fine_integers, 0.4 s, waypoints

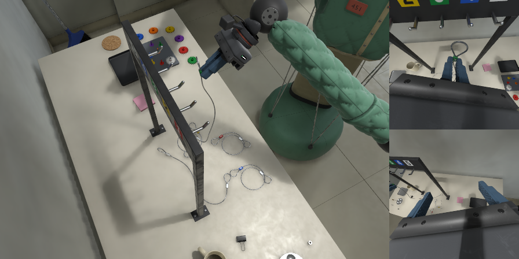R 457 -686 682, 78 -22 -58, -26 -97 2, 110. L 734 -368 529, 61 -50 -61, -73 -66 -20, 9. Camera 1186 -154 1170, -40 -22 -89, -45 89 -3
45671,-68606,68163,26564,-3368,13620,11000,73429,-36811,52869,23791,-11978,12751,894

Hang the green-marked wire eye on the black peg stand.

45664,-68629,68176,26552,-3363,13638,11000,77226,-36792,53223,24541,-8303,12665,49
